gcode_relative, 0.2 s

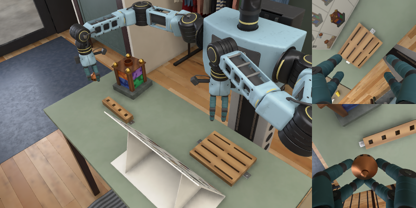R 415 -547 172, 2 -1 -100, 30 95 0, 38, tips 18 -26 131, 19 28 131, -19 8 127, -19 -7 127. L 252 51 251, -1 0 -100, -78 -63 0, 79, tips 19 48 131, 19 -48 131, -19 -48 131, -19 48 131. Base. Camera 802 453 895, -43 -60 -67, -75 65 -10

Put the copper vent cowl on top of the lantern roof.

T1 G91 G1 X-50.8 Y3.4 Z18.3 A0.0 B0.0 C0.0 S23.5
T2 G91 G1 X0.0 Y0.0 Z0.0 A0.0 B0.0 C0.0 S79.7
